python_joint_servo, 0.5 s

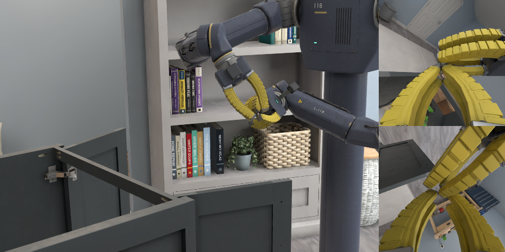R joints 73 13 -69 76 -112 91 164, 641 91 1024, -13 57 -81, -68 54 49, 21. L joints 36 14 -66 112 95 115 89, 628 62 1007, 96 26 -6, 19 -51 84, 1. Camera 1824 972 1341, -70 -68 -23, -69 72 -3
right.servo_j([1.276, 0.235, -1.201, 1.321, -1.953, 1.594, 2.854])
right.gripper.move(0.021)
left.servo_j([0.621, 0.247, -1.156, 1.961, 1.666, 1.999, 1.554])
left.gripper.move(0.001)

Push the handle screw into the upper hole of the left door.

right.servo_j([1.268, 0.192, -1.182, 1.257, -1.928, 1.580, 2.819])
right.gripper.move(0.020)
left.servo_j([0.584, 0.210, -1.162, 1.930, 1.610, 2.050, 1.528])
left.gripper.move(0.000)
